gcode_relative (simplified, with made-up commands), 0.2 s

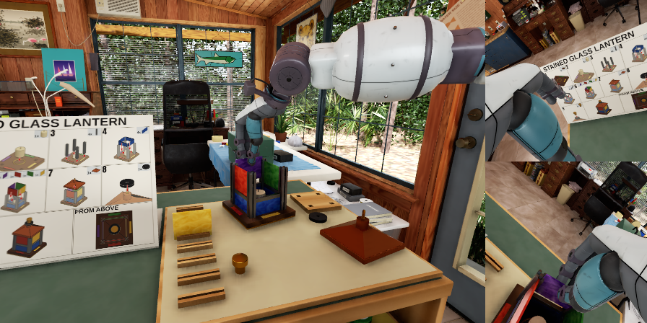R 841 -365 149, 8 -1 -100, 99 -10 8, 0, tips 21 48 153, 33 67 154, 9 67 154. L 740 171 348, 0 0 -100, -100 0 0, 119, tips 22 14 152, 30 -130 154, 6 -130 154. Base. Camera 319 20 311, 79 -55 -26, -57 -82 0

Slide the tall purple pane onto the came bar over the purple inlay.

T1 G91 G1 X0.2 Y0.2 Z-9.9
T1 M100 (thumb) -0.6 -1.9 0.3
